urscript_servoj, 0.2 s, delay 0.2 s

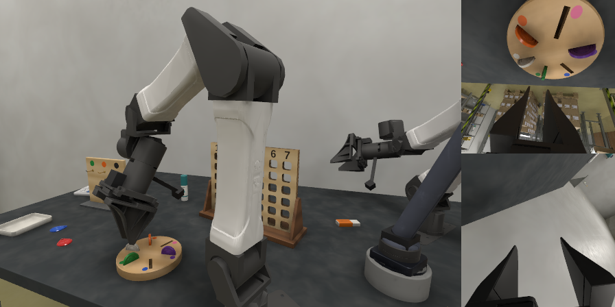R joints -26 -39 163 -16 49 20, 350 -303 127, 93 28 -22, -13 85 50, 75. L joints -18 -3 119 61 121 91, 294 429 72, -13 50 -86, -94 -33 -5, 28. Camera -186 465 317, 86 -49 -17, -49 -87 0
servoj([-0.4485, -0.6847, 2.8416, -0.2864, 0.8574, 0.3408]) # right
rq_move(0) # right
servoj([-0.3193, -0.0543, 2.0816, 1.0713, 2.1062, 1.5863]) # left
rq_move(158) # left

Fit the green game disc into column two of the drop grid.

servoj([-0.3153, -0.0029, 2.1658, 0.9895, 2.1013, 1.5954]) # left
